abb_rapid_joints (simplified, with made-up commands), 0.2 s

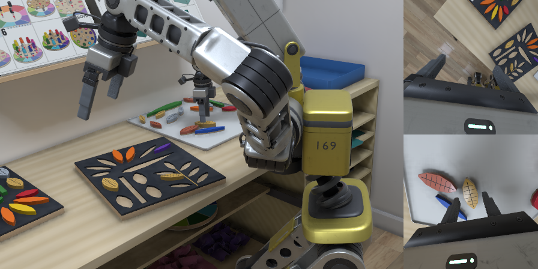R joints 100 89 -101 97 -90 89 10, 365 -499 45, 0 0 -100, -3 -100 0, 51. L joints 7 131 30 100 -49 89 -156, 365 319 386, 40 -2 -91, -5 -100 0, 110. Torso joints 283. Base. Camera -46 1120 668, 24 -89 -38, -97 -23 -7
T_ROB_R: MoveAbsJ [100.1,88.6,-100.9,96.8,-90.1,89.3,9.6], v10, fine, tool0;
T_ROB_R: g_MoveTo 51.4;
T_ROB_L: MoveAbsJ [6.8,131.1,29.7,99.9,-49.3,89.0,-156.1], v10, fine, tool0;
T_ROB_L: g_MoveTo 110.0;
Set_torso [282.8];
Set_base [0.0,0.0,0.0];

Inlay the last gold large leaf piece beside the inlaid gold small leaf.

T_ROB_R: MoveAbsJ [98.9,88.4,-101.6,96.5,-90.3,87.5,9.7], v50, fine, tool0;
